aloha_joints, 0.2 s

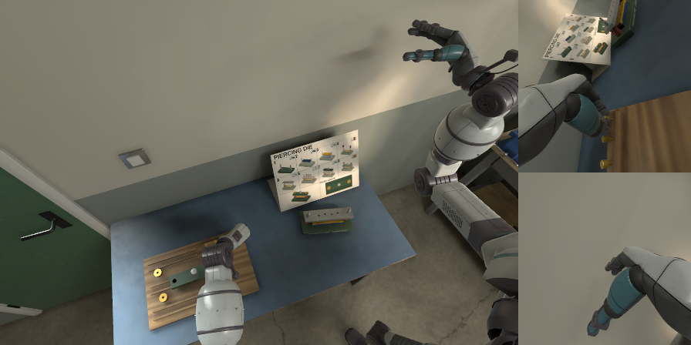R joints 65 39 16 128 23 -91 100, 622 -470 741, 93 36 0, 36 -93 6, 119, tips 21 -14 152, 30 130 154, 6 130 155. L joints 67 41 -59 88 82 -49 -66, 795 133 68, 45 -3 -89, -3 100 -5, 0, tips 22 -45 153, 25 -72 155, 9 -54 86. Torso joints 529. Base. Camera 418 318 1156, 41 -37 -83, -71 -71 -3
[1.169, 0.720, -1.023, 1.535, 1.431, -0.861, -1.147, 0.00, 0.022, -0.045, 0.153, 0.025, -0.072, 0.155, 0.009, -0.054, 0.086, 1.137, 0.678, 0.271, 2.240, 0.406, -1.584, 1.749, 1.00, 0.021, -0.014, 0.152, 0.030, 0.130, 0.154, 0.006, 0.130, 0.155, 0.529, 0.000, 0.000, 0.000]

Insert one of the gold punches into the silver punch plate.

[1.176, 0.723, -1.020, 1.543, 1.431, -0.869, -1.138, 0.00, 0.022, -0.053, 0.151, 0.026, -0.064, 0.152, 0.009, -0.054, 0.083, 1.137, 0.678, 0.271, 2.241, 0.406, -1.584, 1.749, 1.00, 0.021, -0.014, 0.152, 0.030, 0.130, 0.154, 0.006, 0.130, 0.155, 0.529, 0.000, 0.000, 0.000]
